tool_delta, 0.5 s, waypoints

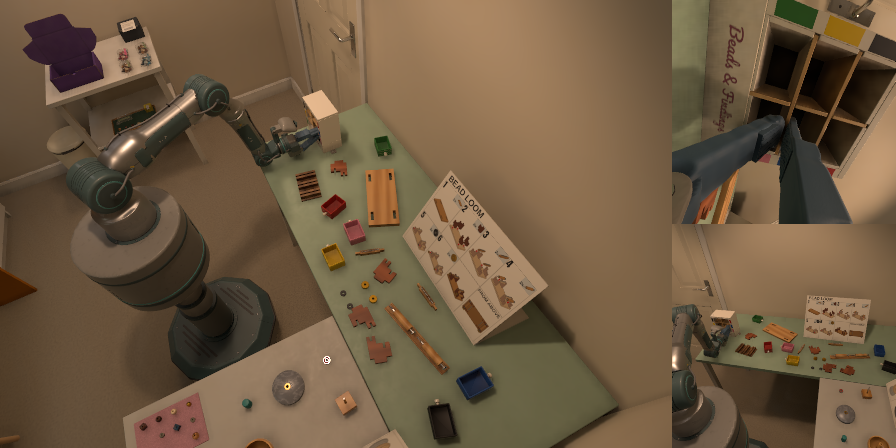R -177 1077 1195, 91 -3 40, -3 -100 -1, 2. Base. Camera 1164, -8 82 56, 100 10 0

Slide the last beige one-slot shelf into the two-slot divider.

R499500502500500500516 B500500500
